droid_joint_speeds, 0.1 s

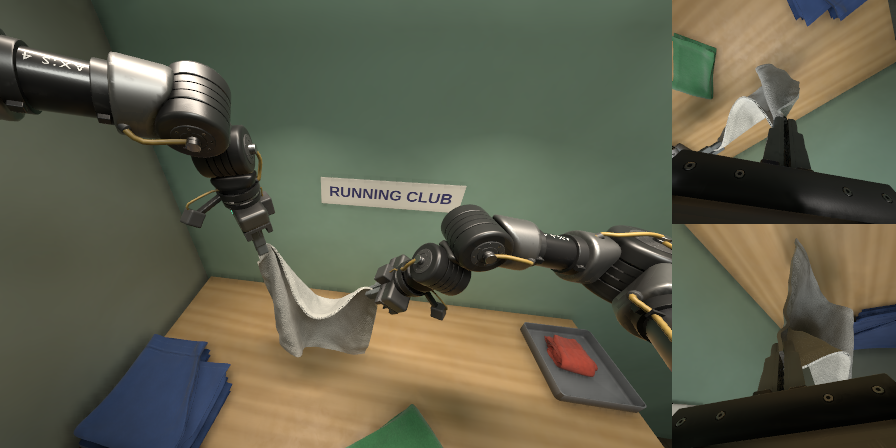R joints 84 33 -81 123 -69 -26 104, 527 -88 1199, 43 42 -80, -87 43 -24, 3. L joints 134 19 -123 105 -59 29 118, 529 154 1337, 12 -6 -99, 84 55 7, 4. Torso joints 947. Base. Head 0 34. Camera 139 0 1662, 82 0 -57, 0 -100 0

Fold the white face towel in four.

[0.45, -0.11, -0.32, -0.16, -0.10, 0.61, -0.05, 0.96, -0.07, 0.06, -0.10, 0.12, 0.07, -0.07, -0.45, 0.95, -0.004, 0.000, 0.000, 0.00, 0.00, 0.00]
